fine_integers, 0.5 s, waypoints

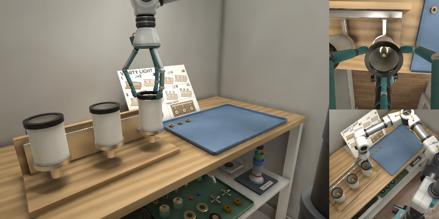R 521 -87 223, 0 0 -100, -62 -79 0, 81, tips 0 -46 199, 40 23 199, -43 24 199. Base. Camera 36 349 369, 66 -69 -30, -73 -68 -3
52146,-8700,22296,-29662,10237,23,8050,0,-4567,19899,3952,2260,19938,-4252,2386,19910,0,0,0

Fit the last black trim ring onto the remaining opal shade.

52175,-8682,21377,-29658,10243,13,6583,-100,-3075,19704,2827,1445,19806,-2512,1018,19611,0,6,1
